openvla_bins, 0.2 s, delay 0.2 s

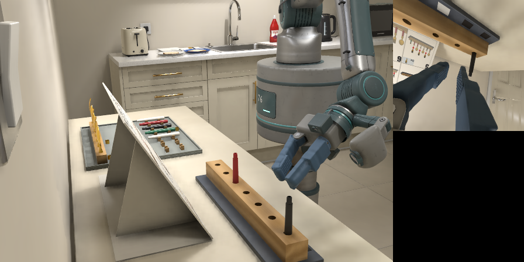R 177 89 735, -66 68 -31, 58 20 -79, 22. Base. Camera 444, -4 -95 -30

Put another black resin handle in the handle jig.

117 118 164 143 127 110 60 128 128 128
